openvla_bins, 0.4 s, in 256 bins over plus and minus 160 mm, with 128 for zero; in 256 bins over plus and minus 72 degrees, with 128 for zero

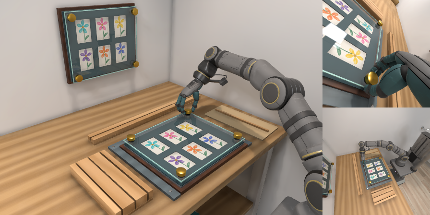R 99 10 996, -2 89 46, -91 17 -37, 28, tips 12 18 104, 20 59 105, 5 59 105. Base. Camera 511, 2 -89 -45

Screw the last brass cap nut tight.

128 128 128 128 129 129 60 128 132 128 128 124 128 128 125 128 128 128 128
